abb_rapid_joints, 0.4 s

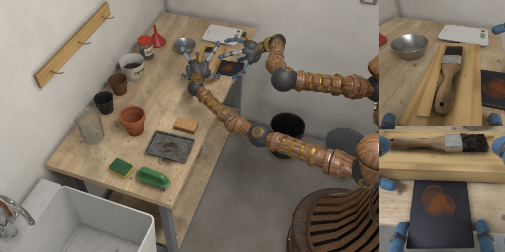R joints -30 104 100 113 141 78 -146, 826 -427 75, 84 6 -53, -32 -74 -59, 183, tips 0 -103 181, 100 0 182, 3 100 182, -104 -1 181. L joints -9 79 -59 27 -48 43 -120, 966 -317 125, 28 -95 -14, -64 -29 71, 195, tips 0 137 159, 138 0 162, 0 -138 162, -138 0 162. Torso joints 151. Camera 330 1257 1455, 28 -61 -74, -93 -37 -5
T_ROB_R: MoveAbsJ [-30.3,104.0,100.5,113.3,140.7,77.9,-145.6], vmax, fine, tool0;
T_ROB_R: g_MoveTo 183.2;
T_ROB_R: Set_thumb [0.0,-102.6,180.6];
T_ROB_R: Set_index [100.5,0.0,181.7];
T_ROB_R: Set_middle [3.4,100.1,181.7];
T_ROB_R: Set_ring [-104.0,-0.8,180.5];
T_ROB_L: MoveAbsJ [-8.6,79.2,-59.2,27.3,-48.0,43.3,-120.1], vmax, fine, tool0;
T_ROB_L: g_MoveTo 195.4;
T_ROB_L: Set_thumb [0.0,137.0,158.9];
T_ROB_L: Set_index [138.1,0.0,161.6];
T_ROB_L: Set_middle [0.1,-138.2,161.6];
T_ROB_L: Set_ring [-138.2,0.0,161.5];
Set_torso [150.8];

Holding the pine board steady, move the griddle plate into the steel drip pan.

T_ROB_R: MoveAbsJ [-29.8,103.4,101.3,113.2,141.7,78.5,-146.2], vmax, fine, tool0;
T_ROB_R: g_MoveTo 108.9;
T_ROB_R: Set_thumb [0.0,-72.9,184.2];
T_ROB_R: Set_index [55.7,0.0,183.9];
T_ROB_R: Set_middle [0.1,55.5,183.9];
T_ROB_R: Set_ring [-56.5,-0.3,183.9];
T_ROB_L: MoveAbsJ [-8.9,79.3,-59.0,26.6,-47.8,43.6,-120.5], vmax, fine, tool0;
T_ROB_L: Set_thumb [0.0,136.9,159.3];
T_ROB_L: Set_index [138.2,0.0,161.5];
T_ROB_L: Set_middle [0.1,-138.4,161.7];
T_ROB_L: Set_ring [-138.2,0.0,161.6];
